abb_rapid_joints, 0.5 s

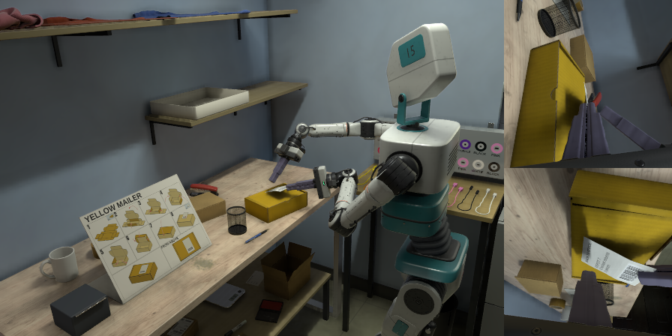R joints 82 26 -81 59 -67 58 -49, 656 -40 127, 22 67 -71, -95 31 0, 0. L joints 38 -10 -70 82 -46 -98 -18, 566 -27 111, 92 34 -21, 23 -3 97, 0. Torso joints 381. Base. Camera -276 1493 850, 53 -78 -35, -84 -54 -5
T_ROB_R: MoveAbsJ [81.9,25.8,-80.9,59.0,-67.0,57.7,-48.6], vmax, fine, tool0;
T_ROB_R: g_MoveTo 0.0;
T_ROB_L: MoveAbsJ [38.5,-9.7,-70.4,82.4,-45.8,-98.0,-18.0], vmax, fine, tool0;
T_ROB_L: g_MoveTo 0.3;
Set_torso [381.1];
Set_base [0.0,0.0,0.0];

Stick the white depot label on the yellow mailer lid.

T_ROB_R: MoveAbsJ [78.3,25.4,-81.0,57.9,-67.5,55.2,-51.2], vmax, fine, tool0;
T_ROB_L: MoveAbsJ [36.8,-9.4,-71.4,79.7,-46.7,-96.1,-14.8], vmax, fine, tool0;
T_ROB_L: g_MoveTo 0.2;
